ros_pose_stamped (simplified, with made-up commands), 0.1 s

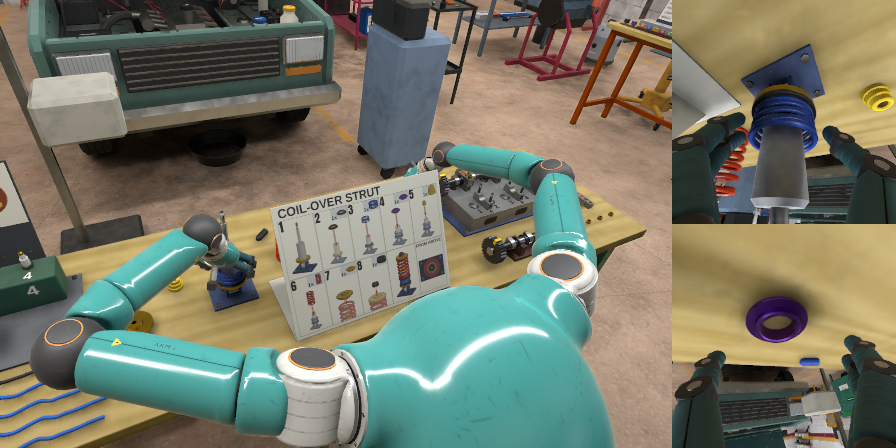R 702 -324 62, 47 29 -84, -41 91 9, 126, tips 0 -75 146, 12 74 147, -12 74 147. L 550 242 96, 40 -23 -89, 49 87 0, 86, tips 0 52 146, 12 -50 147, -12 -51 147. Base. Camera -185 358 850, 67 -37 -64, -43 -90 6
right_pose: {position: {x: 0.7024, y: -0.3236, z: 0.0620}, orientation: {x: -0.187, y: 0.939, z: 0.100, w: 0.269}}
right_gripper: {position: 0.1261}
right_thumb: {thumb_x: 0.0000, thumb_y: -0.0749, thumb_z: 0.1456}
right_index: {index_x: 0.0115, index_y: 0.0736, index_z: 0.1467}
right_middle: {middle_x: -0.0115, middle_y: 0.0736, middle_z: 0.1467}
left_pose: {position: {x: 0.5499, y: 0.2422, z: 0.0956}, orientation: {x: 0.245, y: 0.940, z: -0.061, w: 0.229}}
left_gripper: {position: 0.0856}
left_thumb: {thumb_x: 0.0000, thumb_y: 0.0521, thumb_z: 0.1456}
left_index: {index_x: 0.0115, index_y: -0.0502, index_z: 0.1468}
left_middle: {middle_x: -0.0115, middle_y: -0.0508, middle_z: 0.1470}
base: {forward: 0.0000, left: 0.0000, turn_left: 0.000}

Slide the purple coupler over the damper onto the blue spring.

right_pose: {position: {x: 0.7024, y: -0.3237, z: 0.0618}, orientation: {x: -0.187, y: 0.939, z: 0.100, w: 0.269}}
right_gripper: {position: 0.1203}
right_thumb: {thumb_x: 0.0000, thumb_y: -0.0669, thumb_z: 0.1456}
right_index: {index_x: 0.0115, index_y: 0.0656, index_z: 0.1467}
right_middle: {middle_x: -0.0115, middle_y: 0.0656, middle_z: 0.1467}
left_pose: {position: {x: 0.5458, y: 0.2449, z: 0.1046}, orientation: {x: 0.245, y: 0.940, z: -0.061, w: 0.229}}
left_gripper: {position: 0.0864}
left_thumb: {thumb_x: 0.0000, thumb_y: 0.0526, thumb_z: 0.1454}
left_index: {index_x: 0.0115, index_y: -0.0514, index_z: 0.1467}
left_middle: {middle_x: -0.0115, middle_y: -0.0514, middle_z: 0.1468}
